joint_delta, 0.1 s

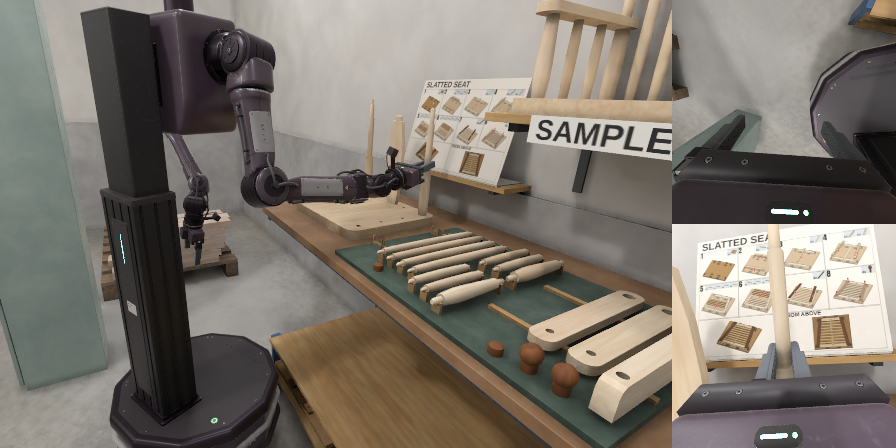R joints -11 15 16 93 10 15 18, 566 -486 967, 91 -33 24, -34 -94 1, 19. L joints 44 43 -124 93 -34 -44 119, 187 269 574, -1 23 -97, -29 -93 -22, 110. Torso joints 740. Base. Camera -567 -951 1162, 77 55 -32, 59 -80 3

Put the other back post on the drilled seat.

R501501500498501502499513 B500500500
